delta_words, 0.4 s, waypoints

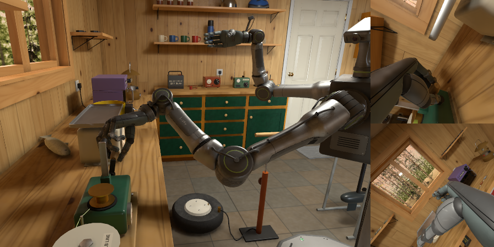R 163 -73 1359, -64 11 -76, -76 0 65, 114, tips 18 -13 147, 25 124 148, 5 125 149, -15 125 145, -33 123 122. L -232 323 736, -21 82 -54, 93 33 14, 21, tips 17 -28 150, 29 -63 150, 5 -73 148, -12 -46 127, -21 -39 86. Camera 1330, 0 28 96, 100 -1 0

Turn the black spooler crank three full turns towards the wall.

R left 1 down 1 L left 53 down 39 near 7 tipright 1 close 21t502472493i500503499m500499501r500501499l500500500
